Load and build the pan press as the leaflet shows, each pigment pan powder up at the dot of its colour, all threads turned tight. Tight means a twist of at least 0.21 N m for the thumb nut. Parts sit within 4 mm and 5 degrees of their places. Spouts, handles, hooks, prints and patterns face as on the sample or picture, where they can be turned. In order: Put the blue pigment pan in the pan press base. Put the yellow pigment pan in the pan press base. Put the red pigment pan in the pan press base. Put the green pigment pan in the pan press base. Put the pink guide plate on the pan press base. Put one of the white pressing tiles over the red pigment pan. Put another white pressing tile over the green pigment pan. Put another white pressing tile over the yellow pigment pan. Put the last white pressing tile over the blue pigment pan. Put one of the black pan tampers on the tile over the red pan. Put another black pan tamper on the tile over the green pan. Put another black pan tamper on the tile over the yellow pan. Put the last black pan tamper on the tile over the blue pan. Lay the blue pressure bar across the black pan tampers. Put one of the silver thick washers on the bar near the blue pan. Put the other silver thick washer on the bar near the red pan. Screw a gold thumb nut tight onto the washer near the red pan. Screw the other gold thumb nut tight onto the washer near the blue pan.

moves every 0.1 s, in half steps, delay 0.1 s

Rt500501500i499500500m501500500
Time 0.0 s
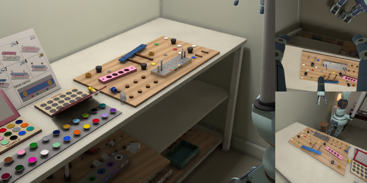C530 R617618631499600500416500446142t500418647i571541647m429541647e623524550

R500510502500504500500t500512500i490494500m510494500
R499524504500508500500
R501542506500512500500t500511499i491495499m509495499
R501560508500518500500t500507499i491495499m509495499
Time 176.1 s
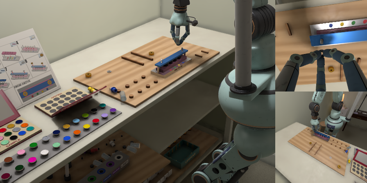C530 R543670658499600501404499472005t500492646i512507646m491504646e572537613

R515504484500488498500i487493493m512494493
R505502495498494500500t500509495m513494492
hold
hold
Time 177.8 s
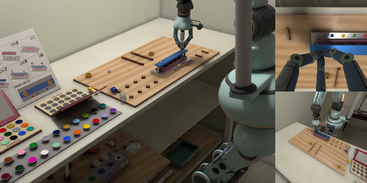C530 R545675656499600500406499466005t500491646i512507646m491504646e571539615

R500510500t500490501i504503500m493505500
R500510500t500489501i505504501m491506501
R500508500
Rm496502501
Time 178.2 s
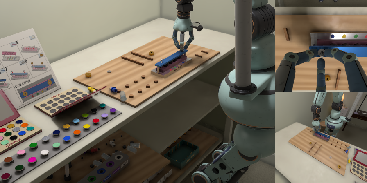C530 R545677656499600500406499466022t500481646i516509647m484509646e570540616

hold
hold
R498482500i501500500
R490464496
R467456491502502500500
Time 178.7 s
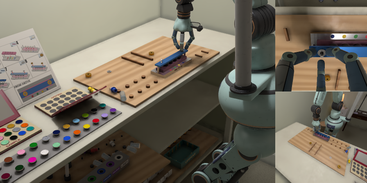C530 R545674656499600500406499466024t500480646i517510647m483510647e571538614

R440460484
R414472478
R399486474
R393498471498502500500
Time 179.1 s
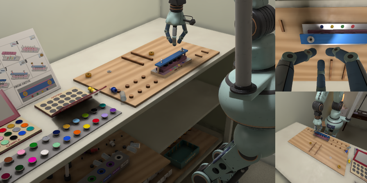C530 R531667652499600501406500467024t500480646i518510647m482510647e567538609

R393506473
R393512473
R395514473
R395516471500502502500
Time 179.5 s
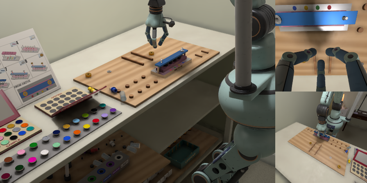C530 R507668645500600500405500468024t500480646i518510647m482510647e555544609

R395518473
R395522473
R397524474
R397526474502502500500
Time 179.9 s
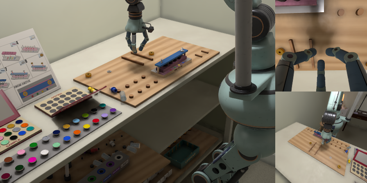C530 R485673639500600500405500469024t500480646i518510647m482510647e542554608

R399528474
R411528476
R426528482
R447524488
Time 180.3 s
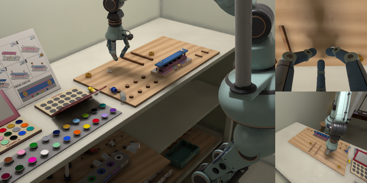C530 R464678633501600501405501470024t500480646i518510647m482510647e530568607

R471520493500500502500
R488510498
R496502499
hold
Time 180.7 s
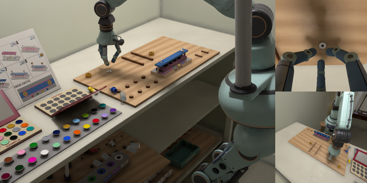C530 R458682632500600501405500470024t500480646i518510647m482510647e527571606

hold
R503520496
R501538492498500502500
R501546494
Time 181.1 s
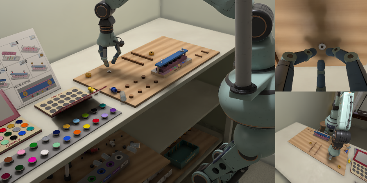C530 R459686630500600500405500470024t500480646i518510647m482510647e526573607

R500540500
R500530500
R498518500
hold
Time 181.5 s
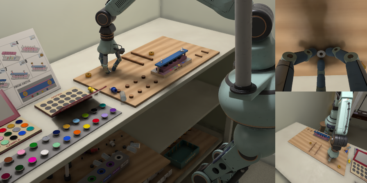C530 R458692630499600500405499470024t500480646i518509646m483509646e525577607

Ri500501500m500501500
hold
Rm500502500
Rt500504500i496499500m504499500
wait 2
Rt500505500i495498500m504498500
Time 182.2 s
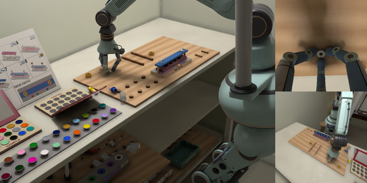C530 R458692630499600500405499470020t500482646i517509647m485509646e525577607

Rm504498500
Rt500505500i495498500m504497500
R502508502t500505500i495497500m504497500
Ri494497500
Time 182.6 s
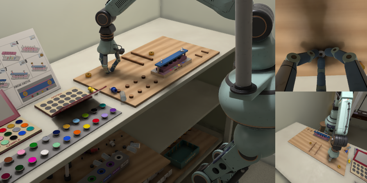C530 R458692630499600499405499470013t500487647i516508647m489507647e525577607

hold
Ri496499498
Rt500505497i490495495m507496496
Rt500510495i484492491m513493492
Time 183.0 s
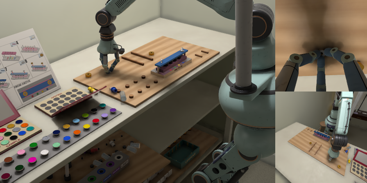C530 R458692630499600499405498470008t500490646i514508647m491505647e525577607

Rt500511494i485491491m514491491
Rt500512494i483491490m515490490
Rm516490490
Ri483490490
hold
R504506501
R512496500t500511494i484491491m515490490
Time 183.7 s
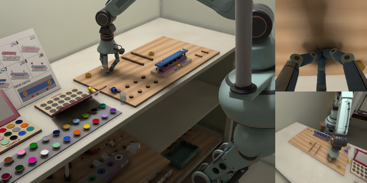C530 R458692630499600500405499470005t500491646i512507646m492506646e525576607

R527484498
R545470495t500510495i486492492m514492491
R564464492500498500500t500509495i487492492m513492492
R579462490m512493492
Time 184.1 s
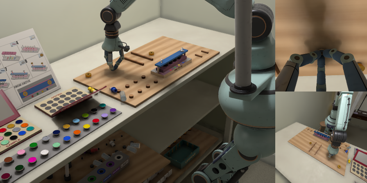C530 R468687629499600500405499469005t500491646i512507647m492505647e530567607

R585462489t500508496i488493494m511493493
R589462488
R591464488498498498500i489494494
R593466488t500507496m510494494
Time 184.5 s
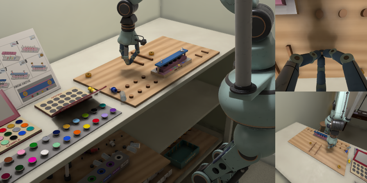C530 R487678627498600500405498469005t500491646i511506647m492505647e543552605

R593468488500498498500i490495494
R593470488500498498500t500506497i491495495m509495495
R591472488
R582478491
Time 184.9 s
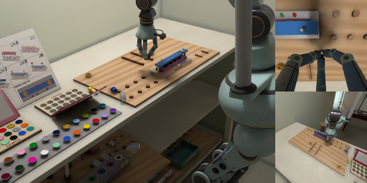C530 R507672625499600500405499468005t500491646i511506647m492505647e556540602

R570486491500498498500
R552496494
R529504496
R512506498
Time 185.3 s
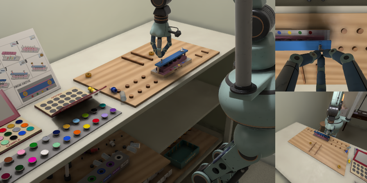C530 R518670624499600500406499467005t500491646i511506647m492505647e563536600

hold
hold
hold
R500504502
R497508504
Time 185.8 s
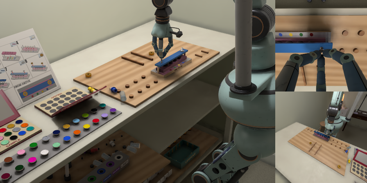C530 R519671624499600500406499467005t500491646i511506647m492505647e563536600

R497510504
R500510502
R500510500
R500512500
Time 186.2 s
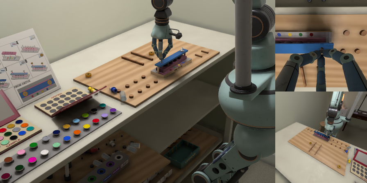C530 R518673624499600500406500467005t500491646i511506647m492505647e561538601

hold
hold
R500500498
hold
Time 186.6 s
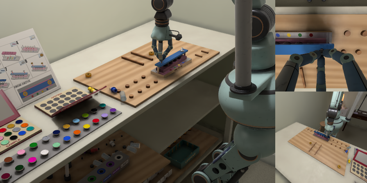C530 R518674624499600500406500467005t500491646i511506647m492505647e560538602

hold
hold
R500504500t500504498i493496496m507496496
R500506500t500498499i498499498m501500498
R500508500t500492500i504502499m494504499
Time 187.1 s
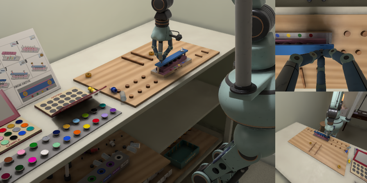C530 R519675624499600500406500467005t500490646i511506646m492504646e560538602

R500510500t500490500i506504500m491505500
R500508502m491505501
R500506502
R500504500m498501501
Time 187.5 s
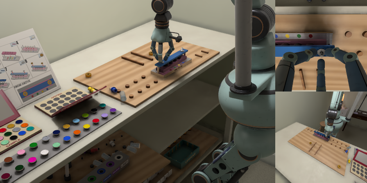C530 R518677624499600500406500467023t500480646i517510646m483509646e559539603

hold
hold
R498482500t500494500i505503500m495503500
R492466499t500493500i506503500m494504500
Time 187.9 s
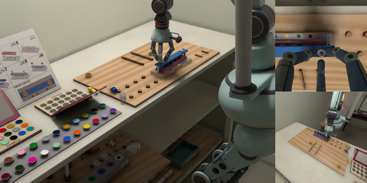C530 R518675624500600500406500467025t500479646i518510646m482510647e560539602

R470456499500498500500
R446458497i503502500
R419470497
R403484497500498500500
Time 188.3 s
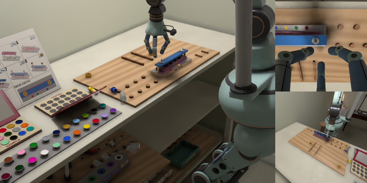C530 R507667624500600500406500466037t500473646i523513647m477513647e559538599

R399496496
R397502496
R397508496500498502500
R397512496
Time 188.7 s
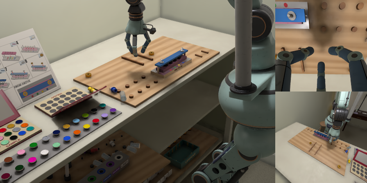C530 R485667622500600500406500465038t500473646i523514647m477514647e547546600

R400514494
R399518496500498502500
R399520496
R399522496
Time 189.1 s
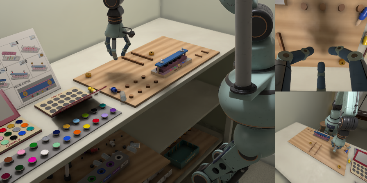C530 R466670621500600500407500463038t500473646i523514647m477514647e537556601

R402524495502498502500
R403528497
R413528496
R428526497500498502500
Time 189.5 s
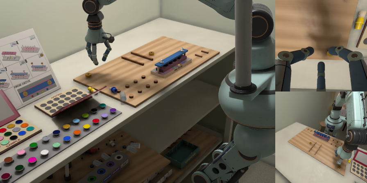C530 R443676620500600500407500463038t500473646i523514647m477514647e521579600

R450522498
R470518499
R486510500
hold
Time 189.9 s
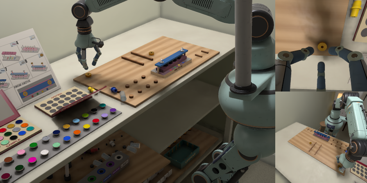C530 R436680619499600500408499462038t500473646i523514647m477514647e516590599

hold
hold
R500520498
R501540496
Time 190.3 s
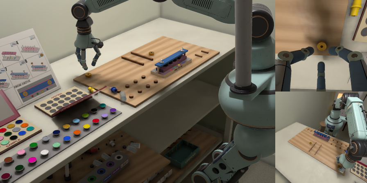C530 R436681619499600500408499462038t500473646i523514647m477514647e516590599

R501546496
R500540498
R500530500
R500520500
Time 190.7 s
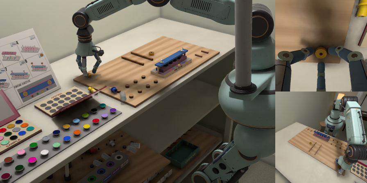C530 R436690618499600500408499462038t500473646i523514647m477514647e515595600

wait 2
R500500500
hold
Rt500505500i495497500m506496499
Rt500511500i490494500m510494499
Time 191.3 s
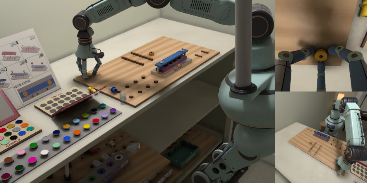C530 R436692618499600500408499462037t500473646i523514647m477514647e515596600

Rt500511500i490494500m510494500
Rt500503499i496497498m504497498
Rt500505497i492495495m508495496
Rt500509494i487492491m513492491
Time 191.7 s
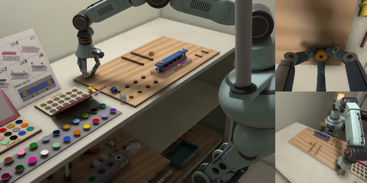C530 R436691618499600500408499462023t500480647i518510648m483510647e515596600

Rt500510495m513493493
hold
Ri488494494m512494494
hold
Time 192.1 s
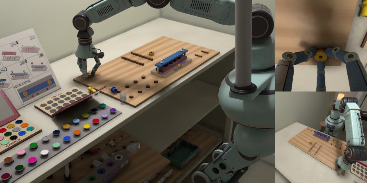C530 R436692618499600500408499462022t500480646i517509645m484509645e515596600

hold
R516488501500496500500
R534478501500490500500
R556470503500486500500t500510495i488493494m512493493
R577468502500482500500t500507497i492495496m509495496
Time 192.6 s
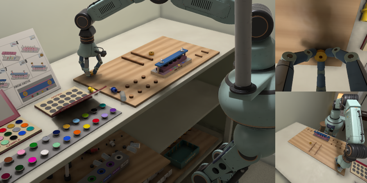C530 R441689619499600500410499457022t500480646i516509645m484509646e518585600

R592466505500480500500t500508497i491494496m509494495
R603468504498478498500t500509496i489493495m511493494
R607470503498476498500t500510495i487493493m513492493
R609472503500476498500t500511495i486492493
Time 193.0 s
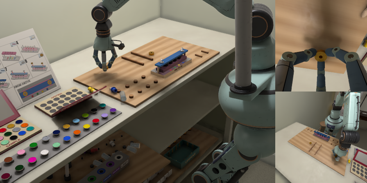C530 R461682620498600500417498444022t500480646i517509646m485509645e530564601

R609472505500476498500
R609474503500476498500
R609476503498476498500
R609478505498476498500
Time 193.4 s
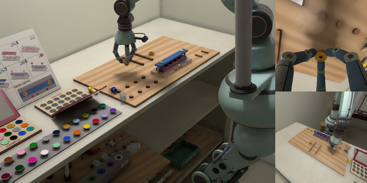C530 R484676621498600500429499430022t500481645i517509646m484509645e545549601

R611478505500476498500
R607480505500476498500
R597486503500478498500
R581494503500482498500
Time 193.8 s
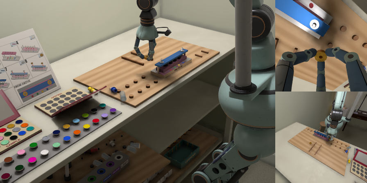C530 R508671622498600500443499418022t500481645i517509646m484509645e558539600

R559500501500488498500
R532504501500494498500
R514504500498496498500
hold
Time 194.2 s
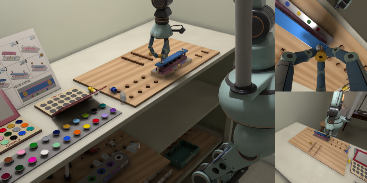C530 R519672623499600500449499414022t500481645i517509646m484509645e562536600

R500502500500500498500
hold
hold
R497500504
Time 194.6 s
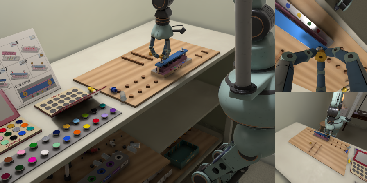C530 R519672623500600500450499414022t500481645i517509646m484509645e562537600

hold
R499506504
R500510502
R500514500
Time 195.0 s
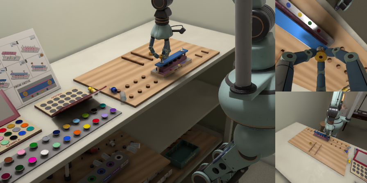C530 R519673624500600500450500414022t500481645i517509646m484509645e561537601

R500514500
R500512500
R500510500502508502500
R500506500502546502500
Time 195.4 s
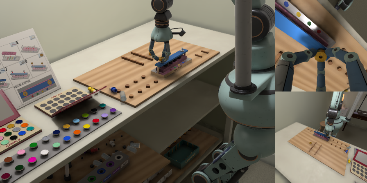C530 R519676624500600500449500414021t500481645i517509646m485509645e559539602

R498502500500586500500
R498502500498606500500i487493493m512490492
R500504502498610500500
R500504500500610500500
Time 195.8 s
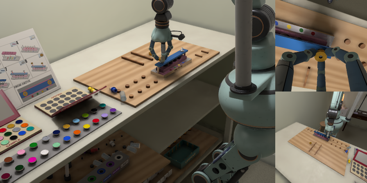C530 R518676624499600500408499460021t500480645i517509645m485509645e559539602

R500502500500608500500
R500502500500608500500
R500502500500610500500
R500502500500610500500
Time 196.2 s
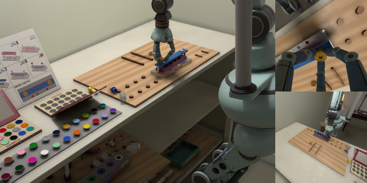C530 R518676624499600500404499528021t500480645i517509645m485509645e559539602

R500502500500612502500
R500502500500610502500
R500502500500608500500
R498502500500610500500
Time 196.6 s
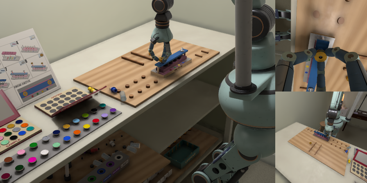C530 R519676624499600500463499593021t500480645i517509645m485509645e559539602

R498502500500612500500
R500502500500612502500
R500502500500610502500
R500502500500610500500
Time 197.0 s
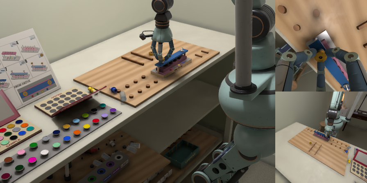C530 R519676624499600500533500595021t500480645i517509645m484509645e559539602

R498502500500610500500
R498502500500612500500
R498502500500612500500
R498502500500610500500
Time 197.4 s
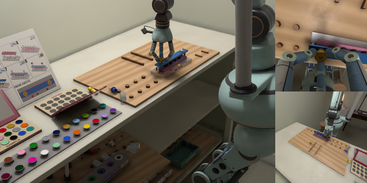C530 R519676624499600500595501532021t500481645i516509645m484509645e559539602

R498502500500602500500
R498502500500566500500
R500502502500524500500
hold
